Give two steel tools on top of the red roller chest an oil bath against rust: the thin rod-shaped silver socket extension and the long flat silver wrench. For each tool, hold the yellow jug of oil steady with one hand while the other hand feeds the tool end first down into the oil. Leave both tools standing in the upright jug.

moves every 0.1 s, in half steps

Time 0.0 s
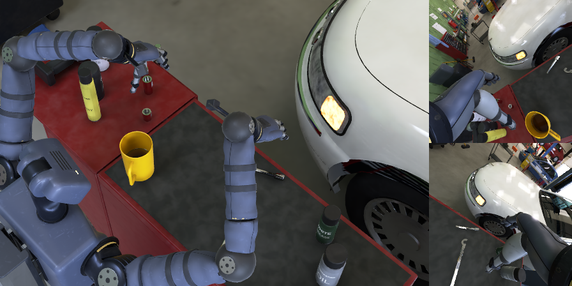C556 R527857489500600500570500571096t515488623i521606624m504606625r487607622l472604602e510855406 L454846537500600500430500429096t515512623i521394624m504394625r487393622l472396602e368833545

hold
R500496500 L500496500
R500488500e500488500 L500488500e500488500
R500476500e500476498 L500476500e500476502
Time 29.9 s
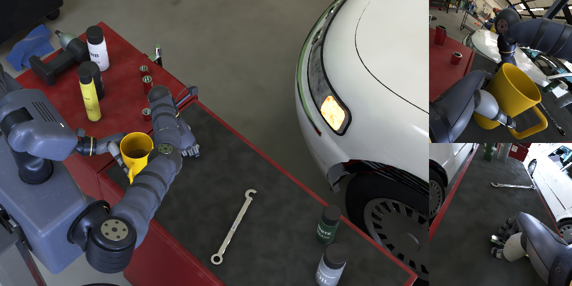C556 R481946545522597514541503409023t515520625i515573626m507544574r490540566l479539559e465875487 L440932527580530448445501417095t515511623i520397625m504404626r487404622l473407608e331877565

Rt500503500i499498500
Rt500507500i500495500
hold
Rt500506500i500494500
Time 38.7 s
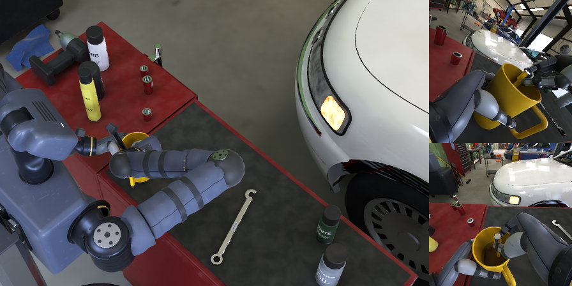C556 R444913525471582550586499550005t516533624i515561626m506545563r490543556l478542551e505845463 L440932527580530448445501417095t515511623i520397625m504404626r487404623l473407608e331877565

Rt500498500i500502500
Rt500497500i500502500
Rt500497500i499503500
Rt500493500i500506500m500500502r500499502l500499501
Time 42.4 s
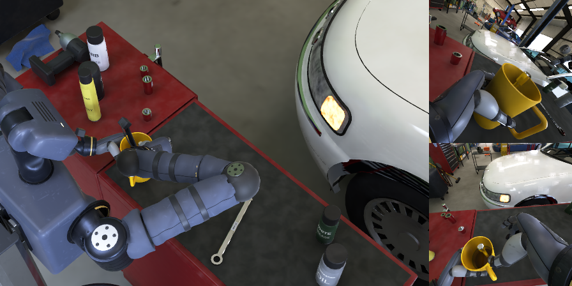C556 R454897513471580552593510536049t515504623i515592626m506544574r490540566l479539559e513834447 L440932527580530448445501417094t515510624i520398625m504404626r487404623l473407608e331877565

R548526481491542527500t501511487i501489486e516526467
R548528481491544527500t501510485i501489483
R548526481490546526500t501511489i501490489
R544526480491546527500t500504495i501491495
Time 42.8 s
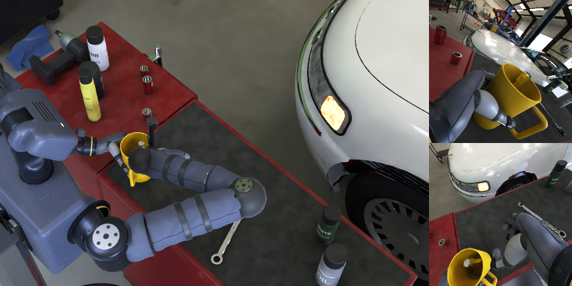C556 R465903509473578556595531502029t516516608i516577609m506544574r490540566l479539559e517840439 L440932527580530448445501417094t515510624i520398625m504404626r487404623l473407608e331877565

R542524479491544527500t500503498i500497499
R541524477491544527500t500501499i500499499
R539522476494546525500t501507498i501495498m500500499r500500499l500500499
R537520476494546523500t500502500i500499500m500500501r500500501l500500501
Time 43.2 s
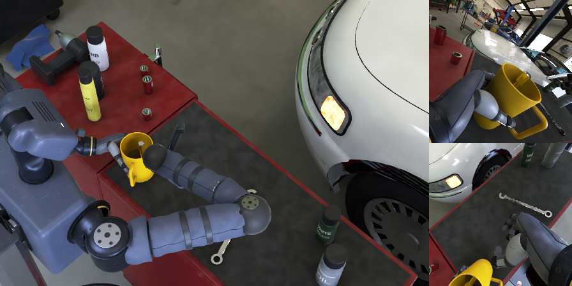C556 R474908505478576561582549469023t516520606i517572607m506544574r490540566l479539559e520846431 L440932527580530448445501417094t515510624i520398625m504404626r487404623l473407608e331877565

R535520475494546523500t500505499i501494498m500500499r500500499l500500499e506514466
R533520475494548523500t500499501i500501501m500500501r500500501l500500501e506512468
R531516475495548521500t500502500i500496500m500500499r500500499l500500499e505510470
R531516473495548521500t500499501i499502502m500500501r500500501l500500501
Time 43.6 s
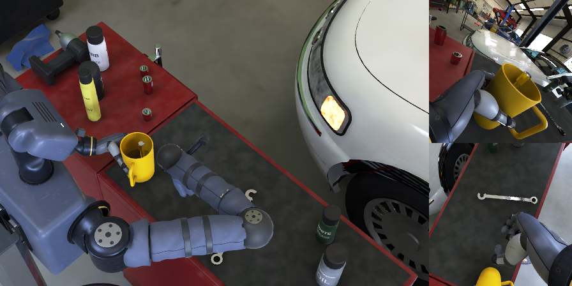C556 R482912499487576564555559441018t517523606i517569607m506543574r490540566l479539559e521849423 L440932527580530448445501417094t515510624i520398625m504404626r487404623l473407608e331877565

R529516472495548521500
R525516473495546521500
R525514475495548519500i500501500
R523514475495548519500
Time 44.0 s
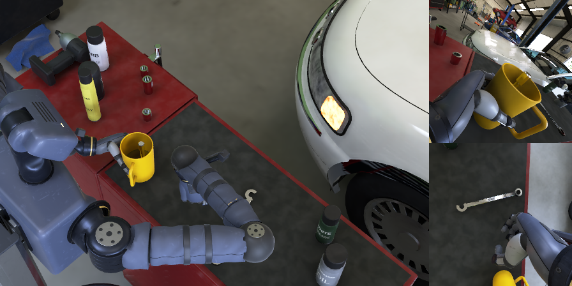C556 R488916493499577564520563425019t516523606i517571608m506544574r490540566l479539560e521852416 L440932527580530448445501417094t515510624i520398625m504404626r487404623l473407608e331877565

R523512475495548521500
R521510474495548521500
R518510476495548519500
R516510477496548517500e498504475
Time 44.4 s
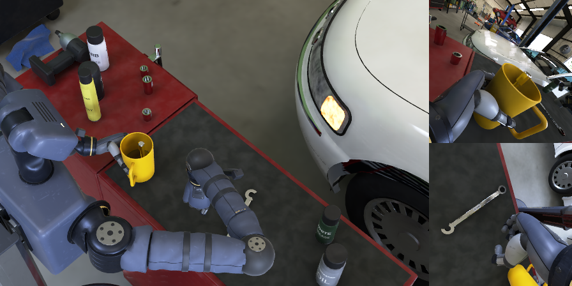C556 R493918487510580559481560422019t516523606i517571608m506544574r490540566l479539560e521854409 L440932527580530448445501417094t515510624i520398625m504404626r487404623l473407608e331877565

R514510475493550519500e498500473
R512508476493548519500
R514506477493548519500
R513506479495548519500
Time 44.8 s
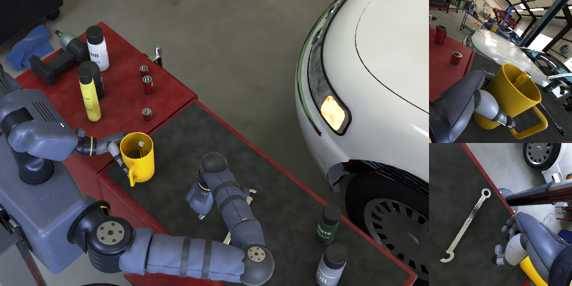C556 R497921482519585550445551434019t516523606i517571608m506544574r490540566l479539560e521855403 L440932527580530448445501417094t515510624i520398625m504404626r487404623l473407608e331877565

R513506479495548519500
R513506481493548519500
R512504482493548519500
R511502482493548519500
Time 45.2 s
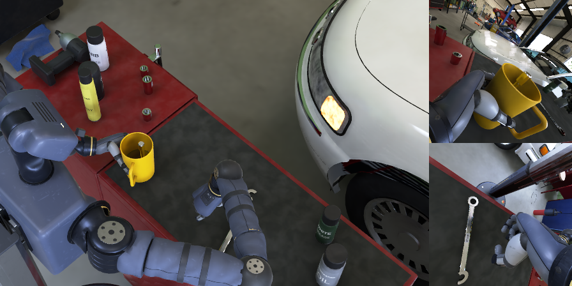C556 R500922477522590538418538457019t516523606i517571608m506544574r490540566l479539560e519856397 L440932527580530448445501417094t515510624i520398625m504404626r487404623l473407608e331877565

R510502484493548519500
R510500486493548521500
R510500486493548521500
R509500488491548520500
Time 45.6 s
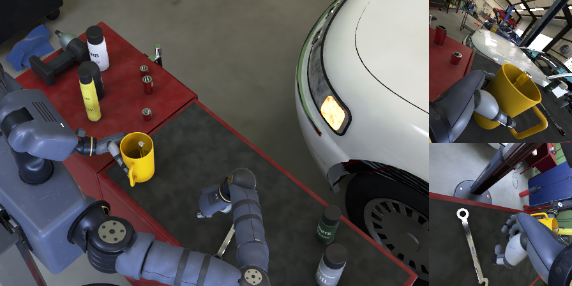C556 R502922473520595524403523490019t516523606i517571608m506544574r490540566l479539560e518857391 L440932527580530448445501417094t515510624i520398625m504404626r487404623l473407608e331877565

R509500488491548520500e494494476
R510500486493548521500
R512498486493548519500
R509500488493544519500
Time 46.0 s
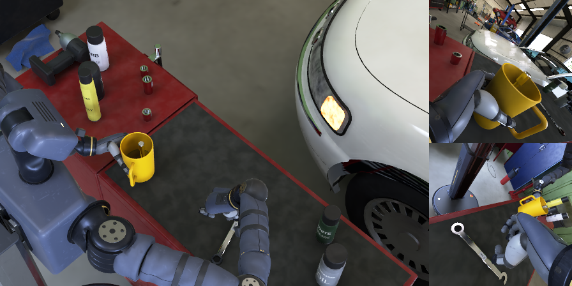C556 R504922470511599512404508525019t516523606i517571608m506544574r490540566l479539560e516856385 L440932527580530448445501417094t515510624i520398625m504404626r487404623l473407608e331877565

R507500489494536517500
R506500493497526512500
R503500497499514506500
R500500498
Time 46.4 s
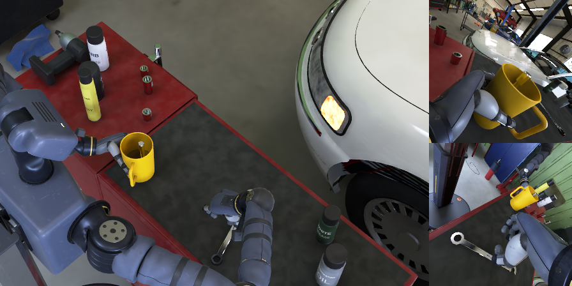C556 R504922468504600508411500545019t516523606i517571608m506544574r490540566l479539560e515856381 L440932527580530448445501417094t515510624i520398625m504404626r487404623l473407608e331877565

hold
hold
R502518499
R507538496
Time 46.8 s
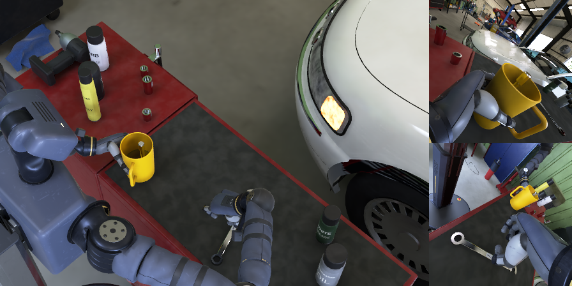C556 R505924468504600507411500545019t516523606i517571608m506544574r490540566l479539560e515857382 L440932527580530448445501417094t515510624i520398625m504404626r487404623l473407608e331877565

R514560495
R516572494
R514572495502502499500
R512564495
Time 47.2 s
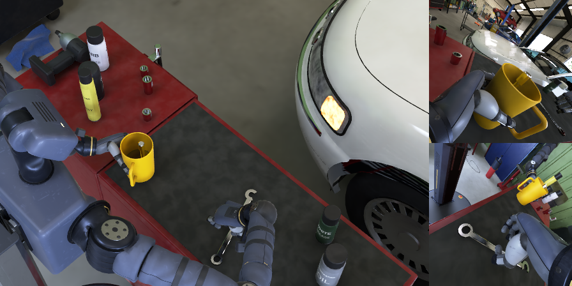C556 R507937467504600507411500545019t516523606i517571608m506544574r490540566l479539560e515861384 L440932527580530448445501417094t515510624i520398625m504404626r487404623l473407608e331877565

R507554496
R502544499
R500534500
R500526500
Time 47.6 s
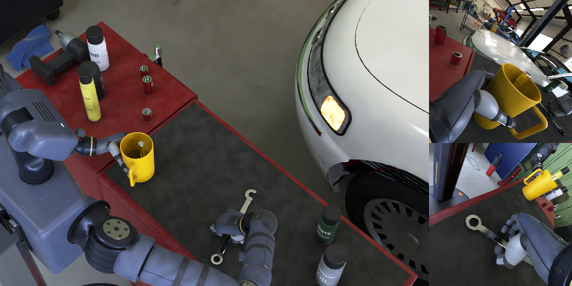C556 R509949466504600508411500546019t516523606i517571608m506544574r490540566l479539560e515865386 L440932527580530448445501417094t515510624i520398625m504404626r487404623l473407608e331877565

R500516500
hold
R500502498
hold
